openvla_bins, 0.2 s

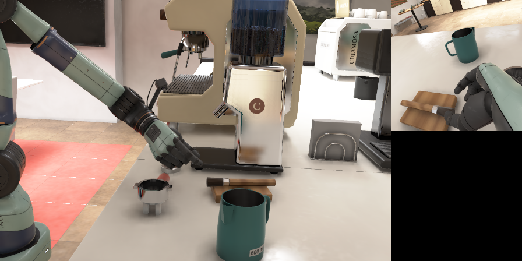R 2 68 946, 78 57 25, 11 27 -96, 20, tips 15 22 124, 15 71 125, 6 43 74, -10 40 66, -21 40 60. Camera 409, 3 -96 -26

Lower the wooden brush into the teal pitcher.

128 128 128 128 128 127 54 128 128 128 128 128 128 128 128 128 128 128 128 128 128 128
